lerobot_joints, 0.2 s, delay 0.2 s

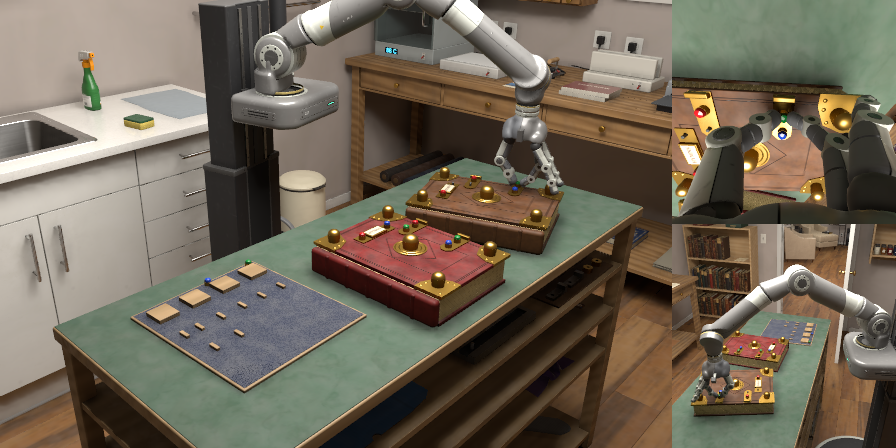R joints -12 55 4 72 -20 62 -6, 715 168 962, 0 0 -100, 99 10 0, 6, tips 0 -16 175, 30 102 174, 0 13 177, -30 99 175. Torso joints 867. Base. Camera 1200 -1557 1616, -48 77 -42, 85 53 0
{"j1.pos": -12.1, "j2.pos": 54.9, "j3.pos": 3.8, "j4.pos": 72.2, "j5.pos": -20.5, "j6.pos": 62.2, "j7.pos": -6.3, "grip.pos": 4, "thumb_x.pos": 0.0, "thumb_y.pos": -15.9, "thumb_z.pos": 175.0, "index_x.pos": 30.3, "index_y.pos": 101.8, "index_z.pos": 174.1, "middle_x.pos": 0.0, "middle_y.pos": 13.4, "middle_z.pos": 177.5, "ring_x.pos": -30.3, "ring_y.pos": 99.0, "ring_z.pos": 175.2, "t1.pos": 867.3, "forward.pos": 0.0, "left.pos": 0.0, "turn_left.pos": 0.0}

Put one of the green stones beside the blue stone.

{"j1.pos": -12.0, "j2.pos": 55.0, "j3.pos": 3.8, "j4.pos": 72.3, "j5.pos": -20.4, "j6.pos": 61.9, "j7.pos": -6.2, "grip.pos": 0, "thumb_x.pos": 0.0, "thumb_y.pos": -1.0, "thumb_z.pos": 168.2, "index_x.pos": 30.3, "index_y.pos": 108.2, "index_z.pos": 169.7, "middle_x.pos": 0.0, "middle_y.pos": -11.2, "middle_z.pos": 165.4, "ring_x.pos": -30.3, "ring_y.pos": 98.8, "ring_z.pos": 175.2, "t1.pos": 867.3, "forward.pos": 0.0, "left.pos": 0.0, "turn_left.pos": 0.0}
